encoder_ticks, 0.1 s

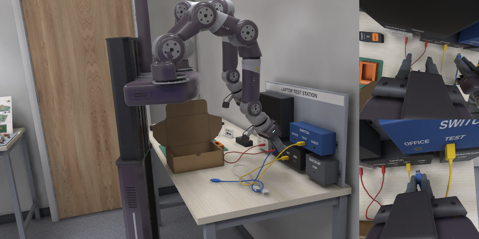R joints -19 51 50 82 -7 -38 0, 457 -36 114, 52 26 -82, 44 -90 -1, 16. L joints -25 18 63 100 44 -28 0, 376 125 203, 43 17 -89, 34 -94 -1, 39. Torso joints 908. Base. Camera 219 -1294 540, -12 97 -22, 99 11 -7
1834,2624,2618,2977,1964,1619,2052,16,1765,2254,2762,3190,2553,1725,2053,39,908,0,0,2048

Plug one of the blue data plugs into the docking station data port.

1813,2627,2605,2965,2044,1644,2049,0,1765,2254,2762,3190,2553,1725,2053,39,908,0,0,2048
